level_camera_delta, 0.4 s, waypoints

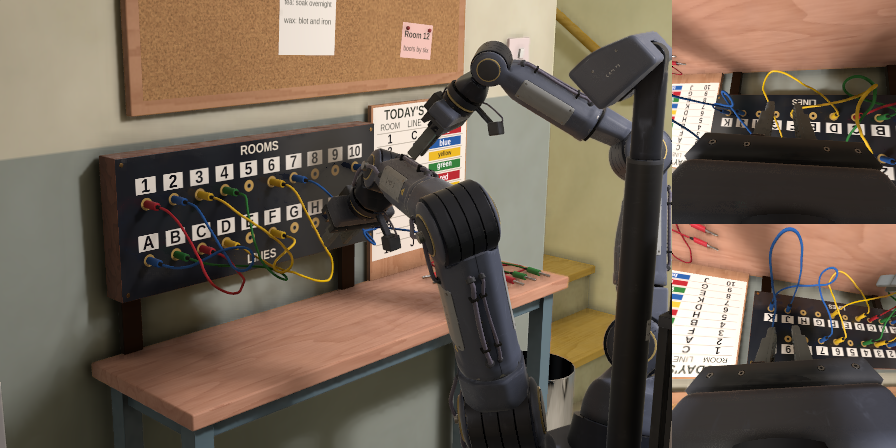R 158 299 1809, -54 76 36, -50 6 -87, 22. L 1 429 1647, -38 65 66, -87 0 -50, 26. Base. Camera 630, 0 24 97, 100 0 0

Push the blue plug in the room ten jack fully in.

R474452533506525515500 L499500500500500500500 B500500500
